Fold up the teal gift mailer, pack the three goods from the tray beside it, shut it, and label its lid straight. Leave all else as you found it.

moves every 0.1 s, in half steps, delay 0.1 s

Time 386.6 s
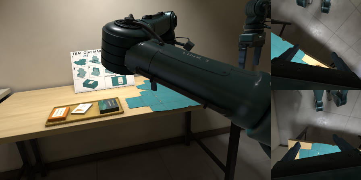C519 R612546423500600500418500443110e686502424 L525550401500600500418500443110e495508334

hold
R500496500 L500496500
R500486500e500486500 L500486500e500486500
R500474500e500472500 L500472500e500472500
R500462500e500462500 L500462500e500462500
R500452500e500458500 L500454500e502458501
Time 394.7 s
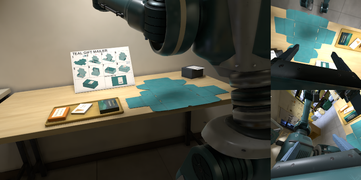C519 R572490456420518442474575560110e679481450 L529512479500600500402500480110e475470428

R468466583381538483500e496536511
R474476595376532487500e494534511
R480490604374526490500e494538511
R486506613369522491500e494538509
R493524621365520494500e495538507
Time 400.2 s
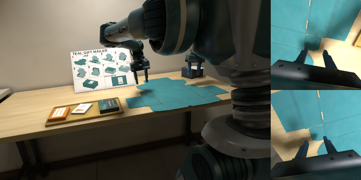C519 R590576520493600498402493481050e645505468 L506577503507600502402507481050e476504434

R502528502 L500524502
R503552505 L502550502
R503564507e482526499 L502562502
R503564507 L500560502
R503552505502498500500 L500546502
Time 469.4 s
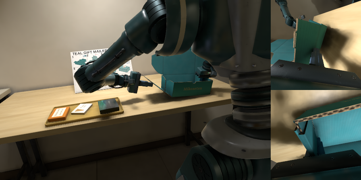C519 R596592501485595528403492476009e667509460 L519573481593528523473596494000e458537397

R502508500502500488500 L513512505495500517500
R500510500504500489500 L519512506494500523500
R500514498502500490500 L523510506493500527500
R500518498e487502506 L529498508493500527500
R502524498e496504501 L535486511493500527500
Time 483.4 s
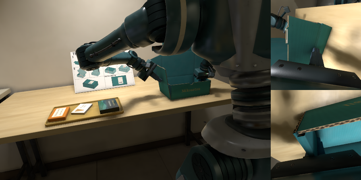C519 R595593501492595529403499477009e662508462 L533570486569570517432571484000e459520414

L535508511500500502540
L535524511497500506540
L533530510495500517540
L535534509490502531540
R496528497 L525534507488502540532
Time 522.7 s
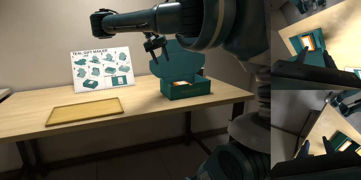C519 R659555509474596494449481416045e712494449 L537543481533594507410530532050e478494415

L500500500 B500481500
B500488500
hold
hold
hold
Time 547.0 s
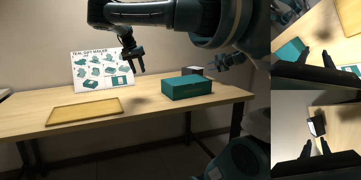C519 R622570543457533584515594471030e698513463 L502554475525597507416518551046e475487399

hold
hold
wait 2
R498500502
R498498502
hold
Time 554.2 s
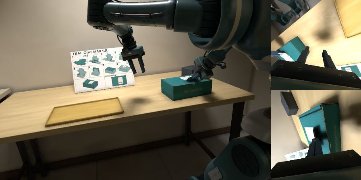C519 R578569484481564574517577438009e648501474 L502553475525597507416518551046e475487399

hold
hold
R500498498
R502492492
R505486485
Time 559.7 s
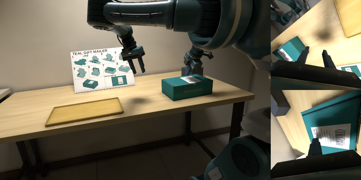C519 R574565500487586549522550417000e652496475 L502553475525597506416518551046e475486399

R524442503476508499500
R549460507473516503526e546474503
R577480513474524507500
R595490514471532511521
R603498514471534513500
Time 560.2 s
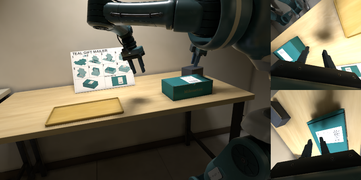C519 R589556502489595529504529405034e668491475 L502553475525597507416518551046e475487399

R603500516471534511513
R601498515471534511500
R599496515471534513513e585506473
R603496516471534513500e581504469
R603496516471534513524e578508466
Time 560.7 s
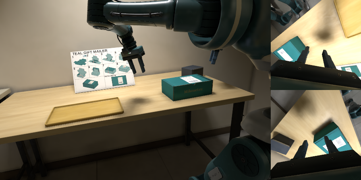C519 R617555505483598507471502404059e693494468 L502553475525597507416518551046e475486399

R601498515469532512500e568510466
R591496513473530511500
R557498509483520505500
R520500504
R500500500
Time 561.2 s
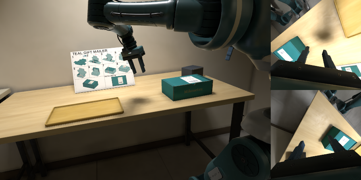C519 R636554507475597493452482414080e705496462 L502553475525597507416518551046e475486399

hold
hold
hold
hold
hold
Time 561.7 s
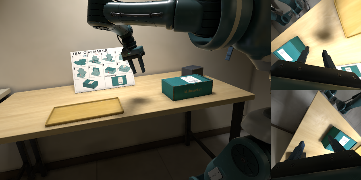C519 R636554507475597493452482414080e705496462 L502553475525597507416518551046e475486399

hold
hold
hold
hold
hold
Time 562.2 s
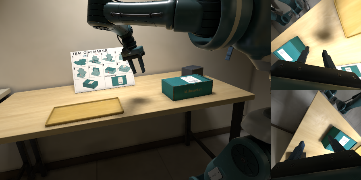C519 R636554507475597493452482414080e705496462 L502553475525597507416518551046e475486399

done
